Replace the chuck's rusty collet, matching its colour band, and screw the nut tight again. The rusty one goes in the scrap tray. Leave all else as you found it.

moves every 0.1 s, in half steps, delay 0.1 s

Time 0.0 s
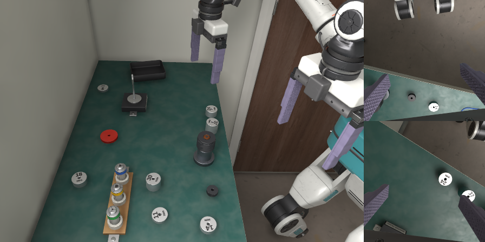C543 R523622444500600500540500409128e583556490 L569607354500600500540500408128e611552293

hold
B505500498
B518500493
B534500486
B546499481
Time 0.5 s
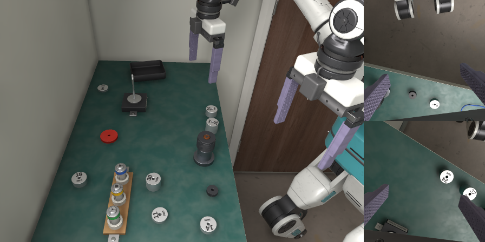C543 R520621444500600500539500408128e581556490 L565607354500600500539500408128e608552292

B550499479
B546499481
B536499485
B520500492
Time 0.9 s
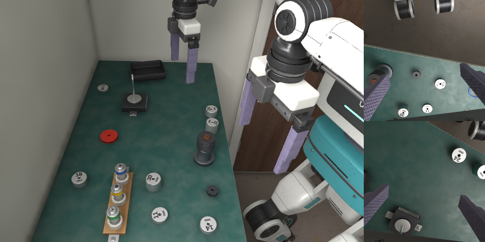C543 R504622444500600500534500406128e569556486 L543607351500600500533500406128e584552288

hold
hold
hold
hold
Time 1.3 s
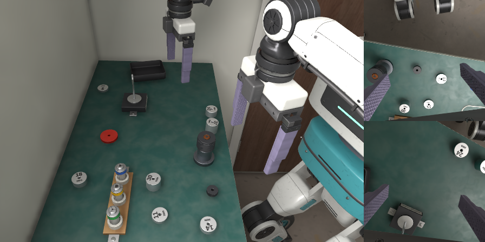C543 R503622445500600500533500406128e565556485 L541607351500600500533500405128e578552287

hold
hold
R506496484500514500460 L498504504502488494460
R512492466500530500460 L496510508506472486460
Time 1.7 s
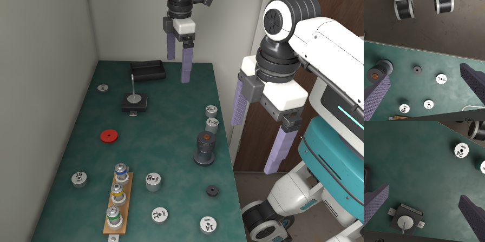C543 R503622444500600500532500405128e566556486 L541607351501600500534500406128e578552287

R518488442500548500460 L492516512514456476460
R524486422500566500500 L490522518520442470460
R528486406498578500460 L486532526528432466471
R531488400498584500469e492448444 L484540530538428464500
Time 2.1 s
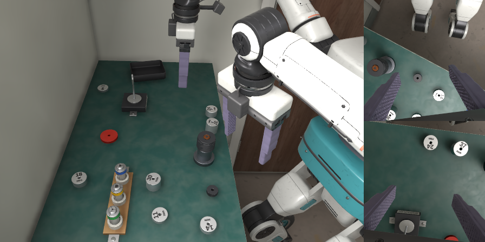C543 R507619430500600501491501400092e565548479 L539611355517597515565501424088e575557288

R531494398498586500500e480470452 L480546530546428468500
R531500398498588500500e466492462 L478552530552430472500e520578410
R531506400498588500500e458502464 L476556530556434478500
R532510402498584500500e456504460 L474556528560438486500
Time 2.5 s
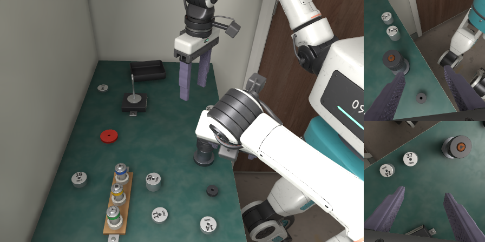C543 R514618409500600501433501426072e561540468 L534622361519579558595500469072e575572274

R528514410498576500500e456508460 L474552524558444494500
R524516422496566500500e460512464 L476548518550452498500
R520516438496554500500e464514470 L480540514542462502500
R516512452498544500500e470514476 L484532510534470504500
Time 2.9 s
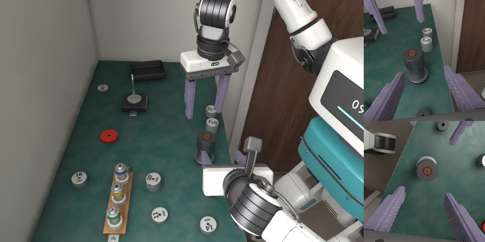C543 R520622390500600501404500471072e552541459 L529633366493550587600499508072e586593256

R510508466498532500500e482506480 L488522506524478504500
R506506478498520500500e494498484 L492514504516486504500
R504504488498510500500e498498490 L496506502
L498502500502498502500
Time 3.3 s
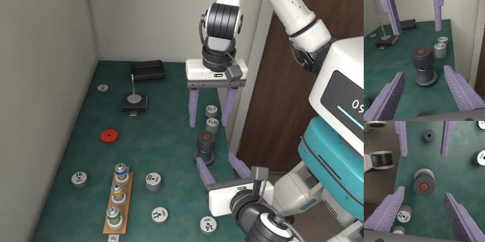C543 R522623384500600500400500492072e547542453 L526638367479534592597500522072e592606252

hold
hold
R500510500500500500496 L498510510500500500494
R500522500 L496520524
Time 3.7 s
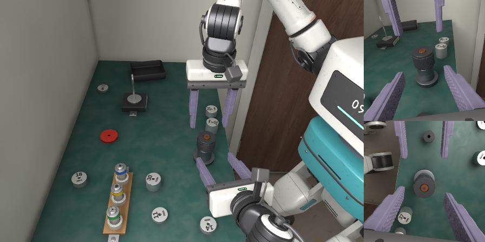C543 R523624383500600500400500492072e547542453 L526638367478534592597500523072e593607251

R500536500 L492530540
R498546502e480522500 L488536550
R498548502e474532504 L486536552
R500544500e478528502 L488532550
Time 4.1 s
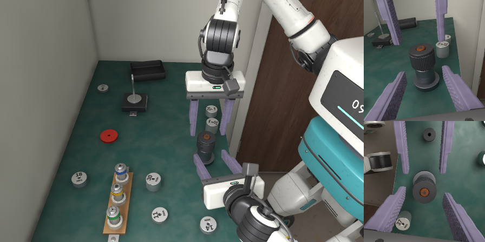C543 R522632384500600500400500492068e545544453 L524644376479534592597500523066e588610257

R500536500 L490526544
R500530500 L492520536
R500522500 L494514526
R500516500500500500460 L496510516500500498460
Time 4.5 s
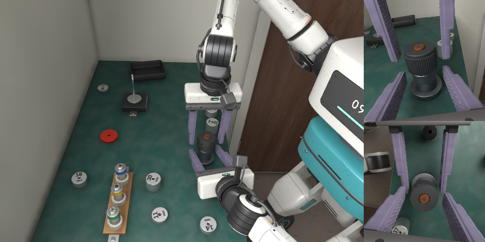C543 R522640384500600500400500492068e541549453 L522650385479534592597500523066e582613264

R500508500500498500460 L498504508500500500460
R500502500500498500460 L500500502500498500460
hold
L500500498500500500460
